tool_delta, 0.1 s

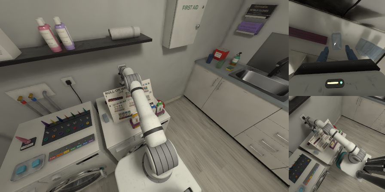R -199 690 803, -1 100 0, 66 0 75, 56. Base. Camera 787, 0 71 70, 100 0 0

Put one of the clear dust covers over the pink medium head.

R506500511499500503500
